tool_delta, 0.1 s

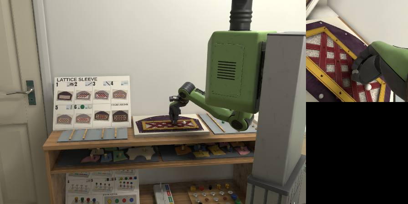R 116 499 1394, -1 100 4, -32 -4 95, 8, tips 15 35 125, 24 58 125, 6 59 126, -10 41 61. Base. Camera 548, 0 27 96, 100 0 0

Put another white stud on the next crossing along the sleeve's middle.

R500500503500500499492t500506498i500498499m500496499r500500500 B500500500
